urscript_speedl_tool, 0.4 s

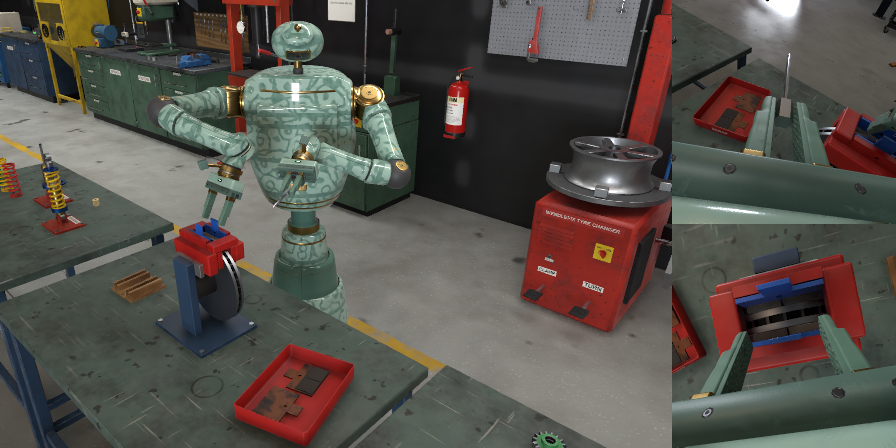R -346 623 1388, -33 87 -37, -74 0 68, 65. L -134 545 1395, -25 32 -91, -97 0 26, 18. Base. Camera 960, 0 42 91, 100 0 0

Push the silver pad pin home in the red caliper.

speedl(in_tool([0.152, 0.067, -0.039, 0.39, 0.11, -0.01]), a=5) # right
rq_move(65) # right
speedl(in_tool([-0.174, 0.156, -0.032, -0.58, 0.00, 0.20]), a=5) # left
rq_move(254) # left
set_base([0.000, 0.000, 0.000])
